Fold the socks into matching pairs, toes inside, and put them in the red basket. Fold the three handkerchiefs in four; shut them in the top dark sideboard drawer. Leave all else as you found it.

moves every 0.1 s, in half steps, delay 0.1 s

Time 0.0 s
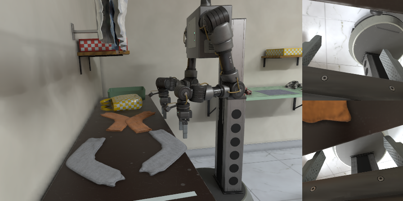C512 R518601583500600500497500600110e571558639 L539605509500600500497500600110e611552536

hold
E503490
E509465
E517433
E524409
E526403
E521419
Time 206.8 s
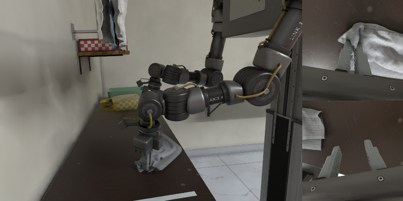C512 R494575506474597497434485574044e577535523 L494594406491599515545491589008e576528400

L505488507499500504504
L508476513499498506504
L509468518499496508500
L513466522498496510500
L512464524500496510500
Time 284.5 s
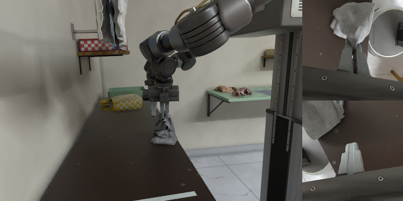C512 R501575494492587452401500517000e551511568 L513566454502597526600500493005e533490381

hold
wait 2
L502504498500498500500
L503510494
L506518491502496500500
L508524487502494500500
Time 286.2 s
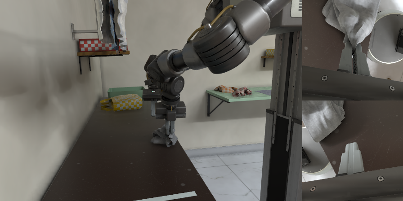C512 R501575494492587452401500517000e551511568 L517581447498595530600500505005e542501372

L505530493502496500500
L503530494
L501524496500498500500
L500518498
L502510500
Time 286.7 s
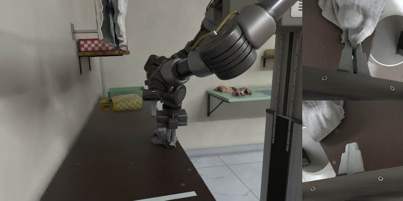C512 R501575494492587452401500517000e551511568 L518588446498595531600500507005e545504372

hold
hold
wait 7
L496504497
L490508496
L492508497
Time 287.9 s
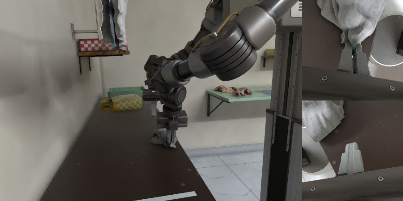C512 R501575494492587452401500517000e551511568 L517589446498595530600500507005e545504372

hold
hold
hold
L500500500500500500540
L500500500500500500540
L500500500500500500540
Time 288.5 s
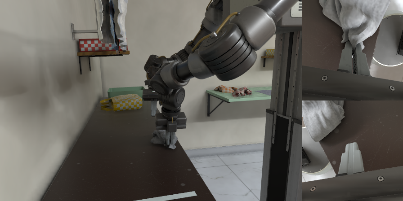C512 R501575494492587452401500517000e551511568 L516590446498595531600500507017e545504372

L500500500500500500533
hold
hold
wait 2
L500484498
L501466496
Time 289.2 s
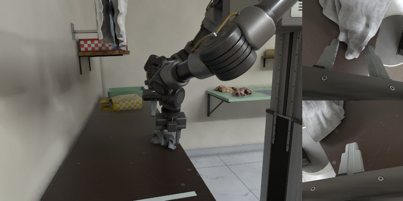C512 R501575494492587452401500517000e551511568 L516590446498595531600500507050e545504372

L498452489500498500500
L499450482500496500500
L498454465502492500500
L496464453504490501500
L498472437504488501500
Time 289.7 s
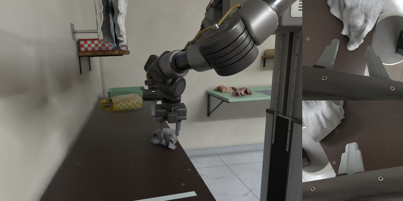C512 R501575494492587452401500517000e551511568 L516578441496595531599500511050e544500363

L497476429504488501500e518482428
L498482423502488498500
L498486425502486498500
L498490427504486501500
L497494431504486501500
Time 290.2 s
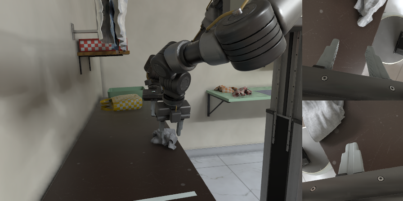C512 R501575494492587452401500517000e551511568 L515574425493594533598500521050e549497349

L499496431502486500500
L499496431502486500500
L499498429504486501500
L499498431504486501500
L499498443502490502500
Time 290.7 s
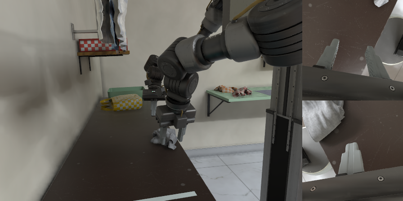C512 R501575494492587452401500517000e551511568 L515573405488593534594500534050e560494332

L500498460500492502500
L502500478500496500500
hold
hold
hold
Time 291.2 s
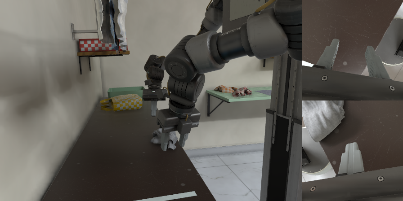C512 R501575494492587452401500517000e551511568 L515572398486593534592500538050e563493329

hold
R500498498502506498540
R502496498505512497540
R503494496507520493540
R505494497508526491540
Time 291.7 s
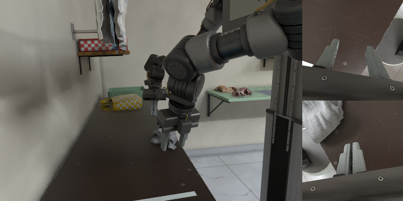C512 R501575494491589455403502524017e551511567 L515572398486593534592500538050e563493329

R505494493510528491540
R508496491510528491532e487498490
R508498489510528489500e479490493
R508498491510530489500e473486494
R508500489510530489500e469488489
